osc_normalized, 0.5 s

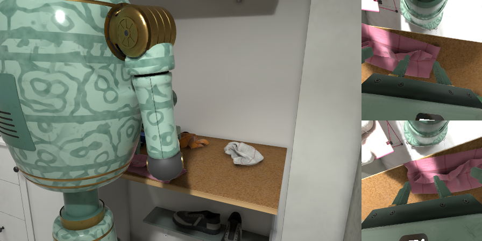R 291 -72 73, 1 1 -100, -13 99 1, 60. L 269 84 73, 1 -1 -100, -14 99 -1, 60. Base. Camera -384 -652 440, 77 58 -25, 60 -80 1

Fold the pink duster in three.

[0.027, -0.032, 0.000, 0.000, 0.001, -0.197, 0.17, -0.008, 0.042, -0.002, 0.000, 0.001, 0.216, 0.10, 0.000, 0.000, 0.000]
